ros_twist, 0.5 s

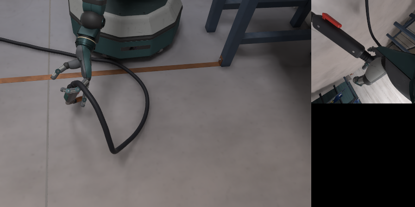R 632 -314 343, 47 -86 -19, 74 50 -45, 71, tips 15 13 124, 25 136 105, 4 62 126. Base. Camera 1254 -224 1102, -54 20 -81, 22 97 10

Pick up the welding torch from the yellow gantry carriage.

twist: {linear: {x: -0.008, y: -0.004, z: -0.023}, angular: {x: 0.00, y: 0.00, z: -0.02}}
gripper: {position: 0.067}
thumb: {thumb_x: 0.000, thumb_y: 0.000, thumb_z: 0.000}
index: {index_x: 0.000, index_y: 0.000, index_z: 0.000}
middle: {middle_x: 0.000, middle_y: -0.007, middle_z: -0.002}
cmd_vel: {linear: {x: 0.000, y: 0.000}, angular: {z: 0.000}}
